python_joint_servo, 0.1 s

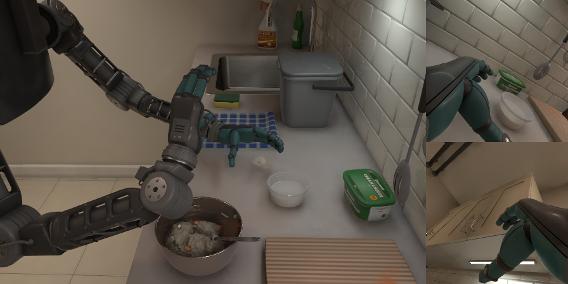R joints 14 18 5 100 141 -60 -87, 533 -194 316, 42 91 5, -9 -1 100, 88, tips 15 -5 125, 21 98 125, 4 98 125, -13 98 122. L joints 28 17 -46 86 -19 -18 119, 652 -36 72, 41 -85 -32, -91 -36 -20, 96, tips 15 25 116, 21 -118 117, 4 -119 118, -12 -119 114. Torso joints 490. Camera 597 -909 623, -6 86 -50, 100 5 -3
right.servo_j([0.245, 0.319, 0.095, 1.738, 2.461, -1.052, -1.513])
right.gripper.move(0.088)
right.move_thumb(0.015, -0.005, 0.125)
right.move_index(0.021, 0.098, 0.125)
right.move_middle(0.004, 0.098, 0.125)
right.move_ring(-0.013, 0.098, 0.122)
left.servo_j([0.484, 0.299, -0.810, 1.493, -0.330, -0.314, 2.084])
left.gripper.move(0.096)
left.move_thumb(0.015, 0.025, 0.116)
left.move_index(0.021, -0.118, 0.117)
left.move_middle(0.004, -0.119, 0.118)
left.move_ring(-0.012, -0.119, 0.114)
torso.move(0.490)

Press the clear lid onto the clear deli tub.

right.servo_j([0.246, 0.319, 0.095, 1.735, 2.462, -1.053, -1.513])
right.move_thumb(0.015, -0.006, 0.124)
right.move_middle(0.004, 0.099, 0.124)
right.move_ring(-0.013, 0.099, 0.122)
left.servo_j([0.471, 0.339, -0.814, 1.555, -0.305, -0.334, 2.079])
left.move_thumb(0.015, 0.025, 0.115)
left.move_index(0.021, -0.119, 0.116)
left.move_middle(0.004, -0.119, 0.117)
left.move_ring(-0.012, -0.119, 0.115)
